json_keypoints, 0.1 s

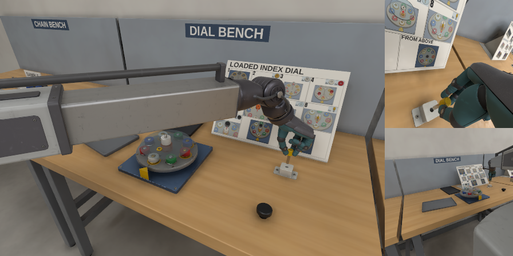R 766 -545 88, 0 0 -100, 64 -77 0, 9, tips 16 35 122, 24 60 122, 6 58 124, -8 29 67, -17 31 59. Base. Camera 138 -590 494, 74 45 -50, 50 -86 -3
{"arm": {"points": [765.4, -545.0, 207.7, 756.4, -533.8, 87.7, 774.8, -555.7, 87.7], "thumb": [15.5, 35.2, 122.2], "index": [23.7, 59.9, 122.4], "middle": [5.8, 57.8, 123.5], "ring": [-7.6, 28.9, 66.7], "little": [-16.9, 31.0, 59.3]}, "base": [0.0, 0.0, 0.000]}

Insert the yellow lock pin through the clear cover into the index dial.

{"arm": {"points": [765.9, -544.7, 215.9, 759.5, -536.7, 95.9, 772.4, -552.0, 95.9], "thumb": [14.5, 40.7, 120.2], "index": [23.4, 59.2, 122.5], "middle": [5.8, 53.3, 121.5], "ring": [-7.9, 28.8, 66.0], "little": [-16.3, 31.1, 60.1]}}
